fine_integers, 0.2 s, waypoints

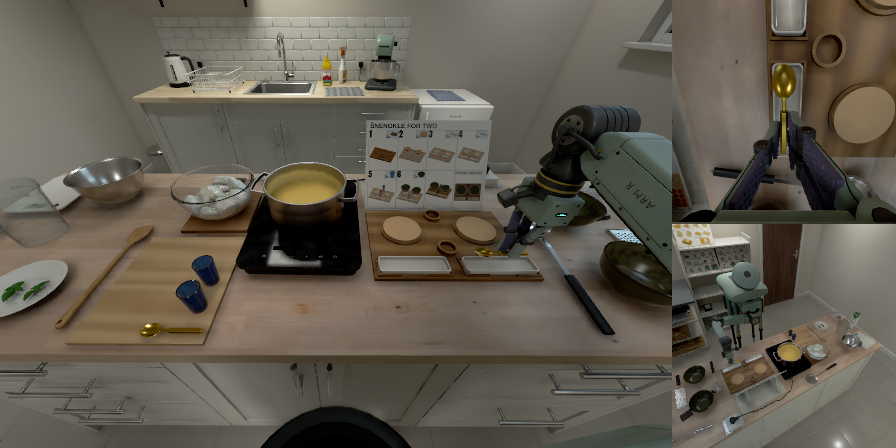R 606 -376 84, 0 1 -100, 100 0 0, 9. Base. Head 0 40. Camera 241 0 457, 76 0 -64, 0 -100 0
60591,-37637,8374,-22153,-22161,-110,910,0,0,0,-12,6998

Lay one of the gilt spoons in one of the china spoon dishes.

61189,-39438,6774,-22372,-22205,-130,45,10,2,1,28,6983
